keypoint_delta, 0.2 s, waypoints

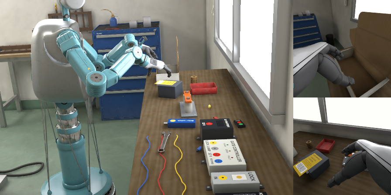R 31 535 1948, 9 79 61, 99 0 -14, 92, tips 15 -7 125, 21 100 126, 4 101 125. L 17 554 2394, 61 79 -9, -15 0 -99, 72, tips 15 -3 124, 21 -90 125, 4 -91 125. Base. Camera 713, -2 32 95, 100 6 0

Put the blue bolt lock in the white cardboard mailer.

R500500500505500499496501500t500500500i500500500m500500500 L500500500500500495501500504t500500500i500500500m500500500 B492445499
